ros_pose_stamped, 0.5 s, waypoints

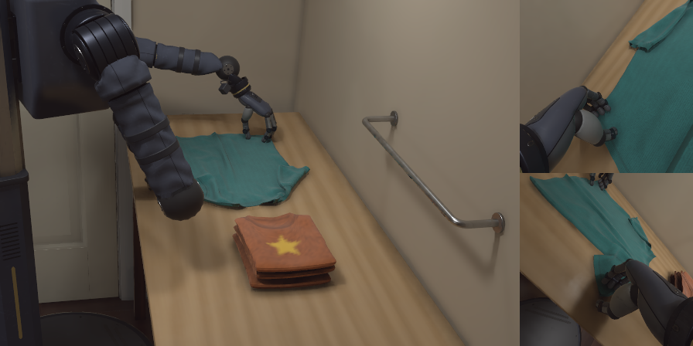R 273 -31 19, -10 1 -100, 99 -11 -10, 33, tips 15 23 124, 21 71 126, 3 71 126, -13 71 122, -28 72 109. L 659 133 16, 0 0 -100, -73 69 0, 34, tips 16 -22 125, 21 -70 125, 4 -71 125, -13 -71 122, -28 -73 109. Camera -372 -1442 864, 49 74 -46, 85 -52 7
right_pose: {position: {x: 0.2729, y: -0.0309, z: 0.0186}, orientation: {x: -0.744, y: -0.666, z: 0.032, w: 0.036}}
right_gripper: {position: 0.0330}
right_thumb: {thumb_x: 0.0146, thumb_y: 0.0232, thumb_z: 0.1243}
right_index: {index_x: 0.0212, index_y: 0.0714, index_z: 0.1256}
right_middle: {middle_x: 0.0033, middle_y: 0.0710, middle_z: 0.1258}
right_ring: {ring_x: -0.0127, ring_y: 0.0709, ring_z: 0.1217}
right_little: {little_x: -0.0279, little_y: 0.0724, little_z: 0.1094}
left_pose: {position: {x: 0.6590, y: 0.1333, z: 0.0164}, orientation: {x: 0.396, y: -0.918, z: 0.002, w: 0.001}}
left_gripper: {position: 0.0337}
left_thumb: {thumb_x: 0.0155, thumb_y: -0.0220, thumb_z: 0.1245}
left_index: {index_x: 0.0212, index_y: -0.0704, index_z: 0.1250}
left_middle: {middle_x: 0.0037, middle_y: -0.0709, middle_z: 0.1252}
left_ring: {ring_x: -0.0126, ring_y: -0.0711, ring_z: 0.1217}
left_little: {little_x: -0.0280, little_y: -0.0730, little_z: 0.1088}

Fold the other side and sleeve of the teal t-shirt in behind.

right_pose: {position: {x: 0.2635, y: -0.0307, z: 0.0174}, orientation: {x: -0.744, y: -0.666, z: 0.034, w: 0.038}}
right_gripper: {position: 0.0331}
right_thumb: {thumb_x: 0.0148, thumb_y: 0.0231, thumb_z: 0.1243}
right_index: {index_x: 0.0213, index_y: 0.0711, index_z: 0.1252}
right_middle: {middle_x: 0.0040, middle_y: 0.0710, middle_z: 0.1247}
right_ring: {ring_x: -0.0127, ring_y: 0.0710, ring_z: 0.1217}
right_little: {little_x: -0.0279, little_y: 0.0725, little_z: 0.1094}
left_pose: {position: {x: 0.6670, y: 0.1331, z: 0.0142}, orientation: {x: 0.396, y: -0.918, z: 0.003, w: 0.001}}
left_gripper: {position: 0.0321}
left_thumb: {thumb_x: 0.0147, thumb_y: -0.0237, thumb_z: 0.1235}
left_index: {index_x: 0.0207, index_y: -0.0706, index_z: 0.1251}
left_middle: {middle_x: 0.0047, middle_y: -0.0708, middle_z: 0.1252}
left_ring: {ring_x: -0.0126, ring_y: -0.0705, ring_z: 0.1217}
